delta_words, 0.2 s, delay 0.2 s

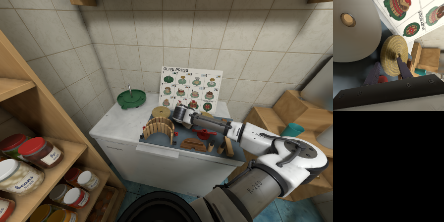R 199 499 479, 60 67 43, 55 -74 39, 46. Base. Head -8 41. Camera 547, 0 65 76, 100 0 0

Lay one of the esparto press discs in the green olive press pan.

R right 7 up 12 away 5 tipaway 4 tipright 6
